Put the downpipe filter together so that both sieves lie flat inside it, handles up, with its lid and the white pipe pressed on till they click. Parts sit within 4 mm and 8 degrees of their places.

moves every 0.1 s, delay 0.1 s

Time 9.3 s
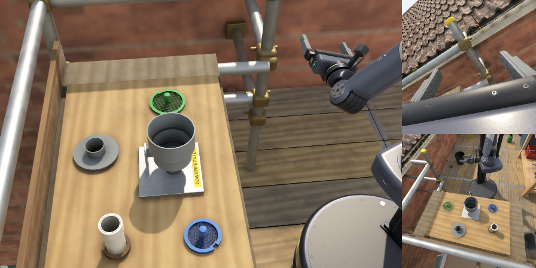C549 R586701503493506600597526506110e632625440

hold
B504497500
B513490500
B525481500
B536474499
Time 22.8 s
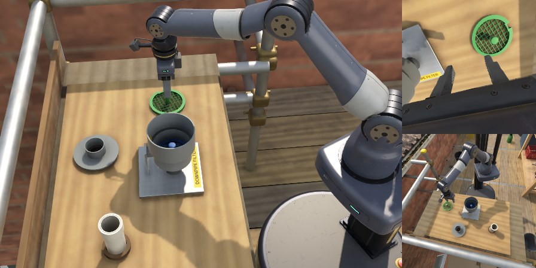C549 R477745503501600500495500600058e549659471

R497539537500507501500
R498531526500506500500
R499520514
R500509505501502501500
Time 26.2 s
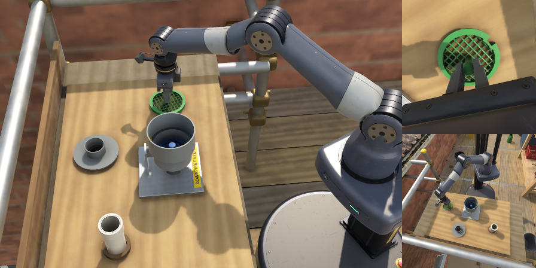C549 R475766515500600500501500600018e544672479

R503450481500481500500
R503446474500479500500
R504447469500478500500
R505450465500478500500
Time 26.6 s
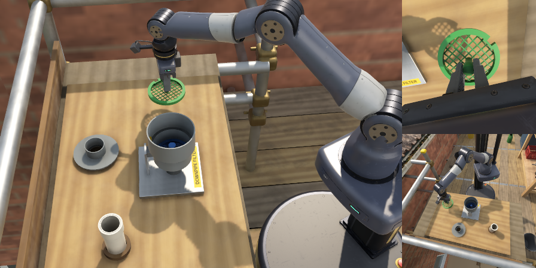C549 R476745506500600500473500596018e550658471

R505453461500478500500
R505458457500478499500
R505463454500478499500
R506471449500479500500
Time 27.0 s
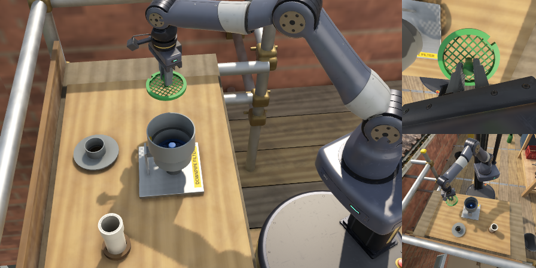C549 R478725488500600500443500582018e556647461

R507478445500479500500
R507488442500478500500
R507497443499478500500
R507504449499481500500
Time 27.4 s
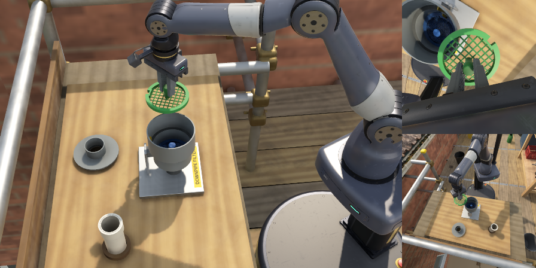C549 R480718464500600501419499559018e562640449

R505507457499484500500
R503505471500489500500
R502502485500494500500
R502501494
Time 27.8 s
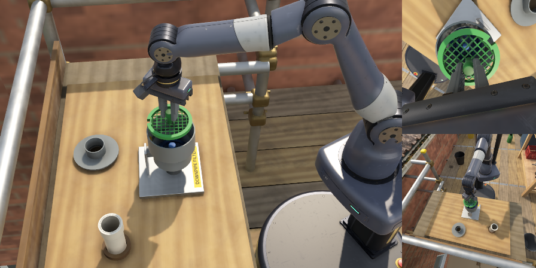C549 R482720448500600501408500540018e563639444

hold
hold
hold
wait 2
R501499502
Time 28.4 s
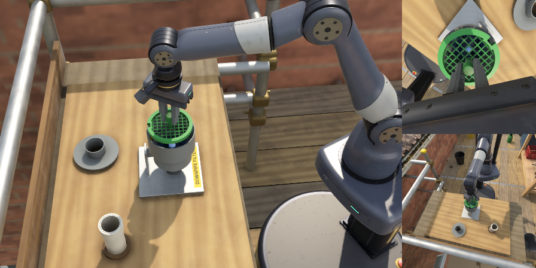C549 R482721447500600500408500539018e563639444

hold
hold
hold
R501504500
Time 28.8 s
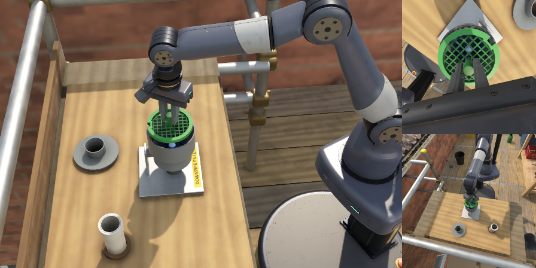C549 R482720447500600500408500539018e563639444

R502510500
R502514500
R501516500
R501519500
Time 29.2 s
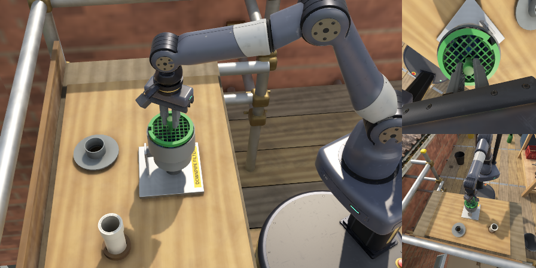C549 R482726447500600500408500539018e562640444

R501520500
R501519500
R501517500
R501513500
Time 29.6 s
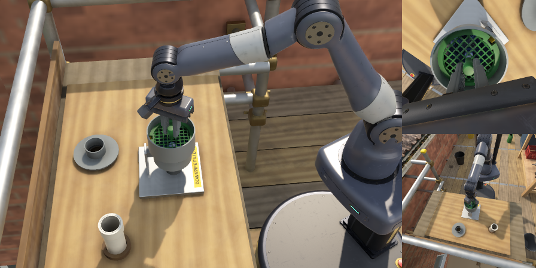C549 R483735447500600500408500539018e559642444

R501510501
R501506501
R500503500
R500501500
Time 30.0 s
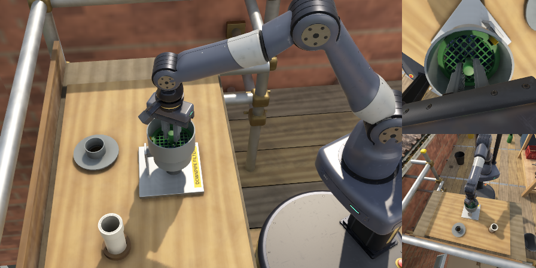C549 R483738447500600500408500539018e558643444

hold
hold
R501499500500499500516
hold
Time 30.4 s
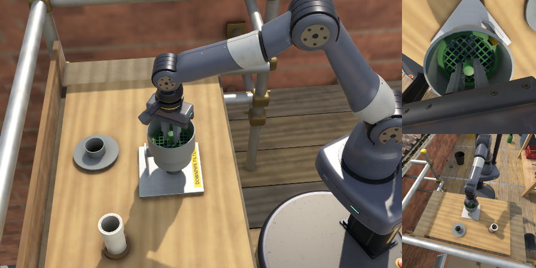C549 R482739447500600500408500539023e558643444

hold
hold
R501498500
R501489500500501500500
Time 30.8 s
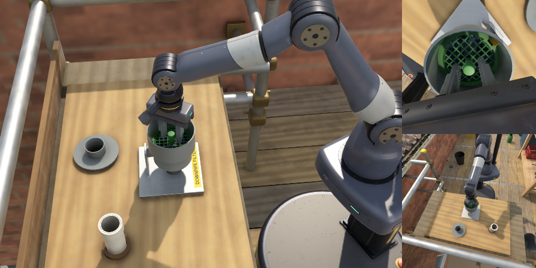C549 R483738447500600500408500539034e558643444

R498478501499503501508
R488470505496508502500
R476468509491512504518
R461475515487515508500
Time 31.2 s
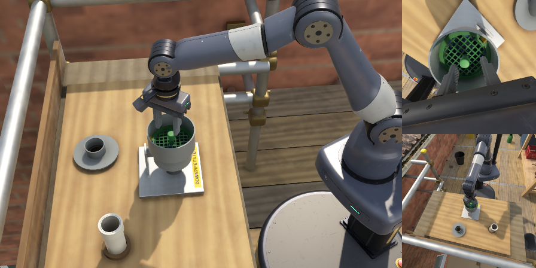C549 R477727449496600494413500548051e559642446

R449487519484516511520
R446505520483517512500
R448520520484517514520
R453532518485517516500
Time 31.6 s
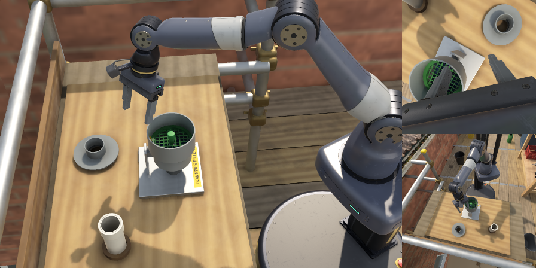C549 R454728457475593474427500569080e549653456

R459541516485518517512
R465547514486518517500
R470549513488517518500
R477544510491515516500
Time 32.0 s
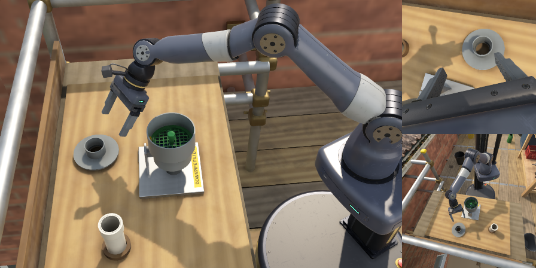C549 R438747463446577466447501585092e542665463

R484536507494513513500
R491523504497508509500
R496514502498505505500
hold
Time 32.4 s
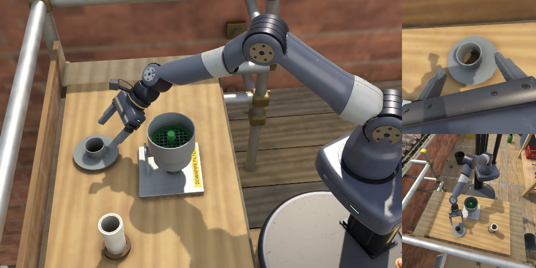C549 R432758466431566469459500591092e539671464

hold
R501499499
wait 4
R502499499
hold
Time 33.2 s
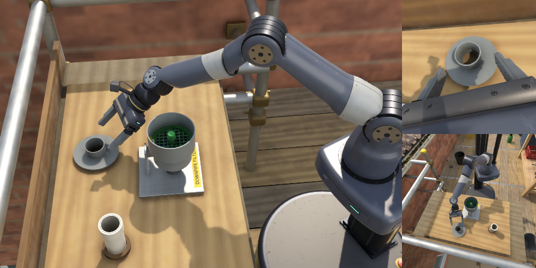C549 R432758466431566469460500591092e539671464

hold
hold
R495508497
R488517494
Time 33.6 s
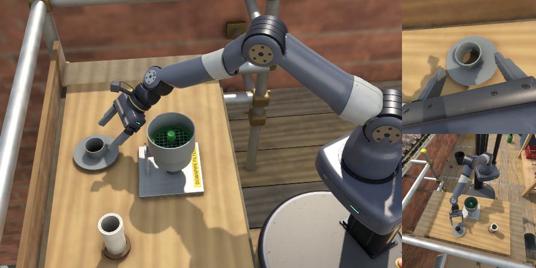C549 R431760465431566469460500591092e538673464

R482520491
R480517490
R484511492
R489505495
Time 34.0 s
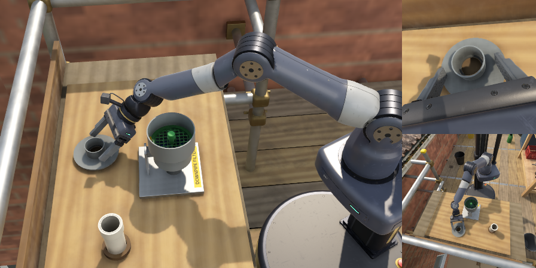C549 R423768461431566469459500591092e533684462

R495501497
hold
hold
R501499500500500500460
R501499500500500500460
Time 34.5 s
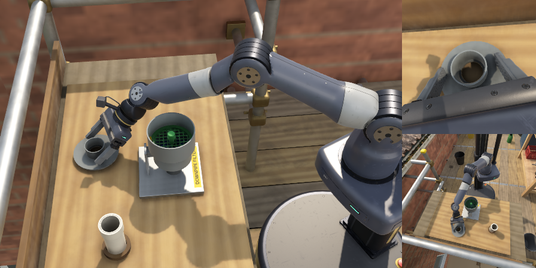C549 R422768461431566469460500591092e532686462

R501499500500500501460
hold
R501498500500500500500
hold
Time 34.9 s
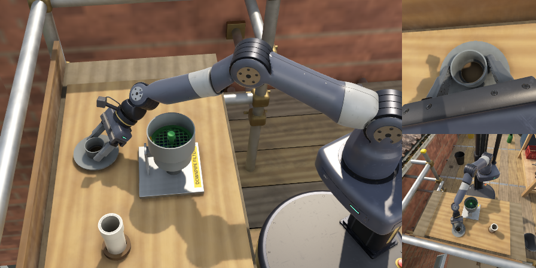C549 R422768461431565469460500591059e532686462

hold
hold
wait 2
R502486500
R504471499
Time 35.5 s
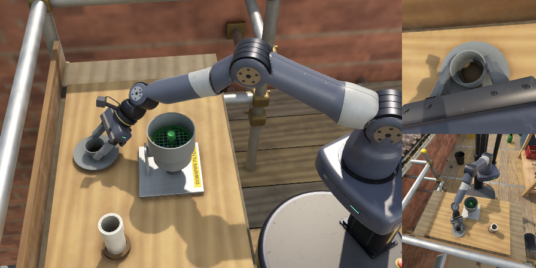C549 R422768461431566469460500591058e533684462

R511453497
R520443495500499500500
R525437494
R528438493500499500500
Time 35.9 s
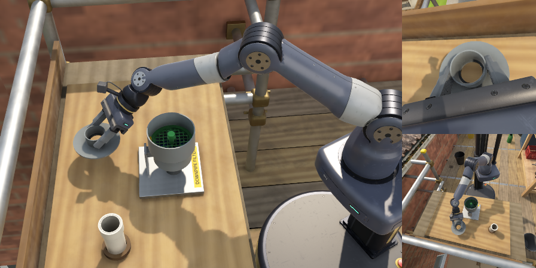C549 R427747459431565469459500591058e541665460

R533441491
R539446490500499500500
R548457488
R556468486500499499500
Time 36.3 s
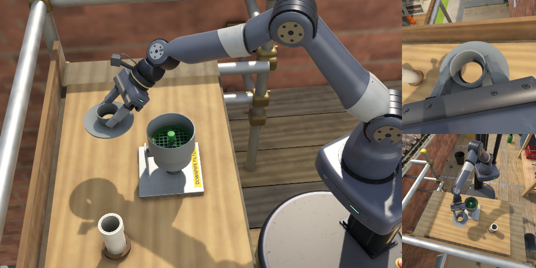C549 R440725456431565469458500591058e554649457

R561482484500498499500
R563493483
R557502486
R546508488
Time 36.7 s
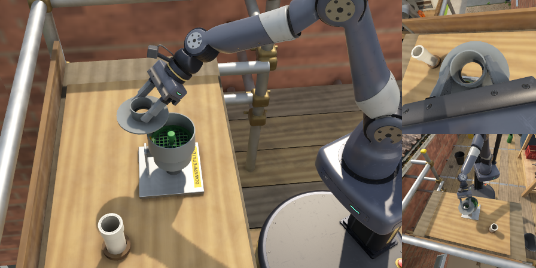C549 R469716448432565468457500590058e579630451

R529509493
R515507496
R506504499
hold
